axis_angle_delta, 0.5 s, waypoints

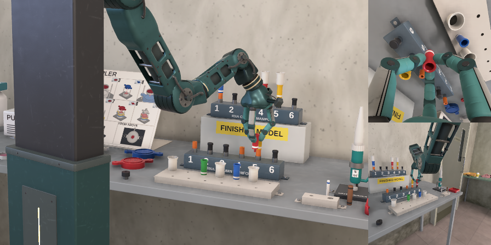R 574 -106 138, 0 -1 -100, -71 71 -1, 14, tips 0 -16 152, 13 8 152, -12 7 152. Base. Camera -1019 -1038 551, 78 59 -20, 61 -79 3

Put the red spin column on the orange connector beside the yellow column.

position: 4.0 6.8 0.7; rotation: 1.00 -0.01 0.06 0.2; gripper: 0.0; thumb: 0.0 0.9 -0.4; index: -1.2 -0.7 -0.7; middle: 1.1 -0.7 -0.6
base: 0.0 0.0 0.0
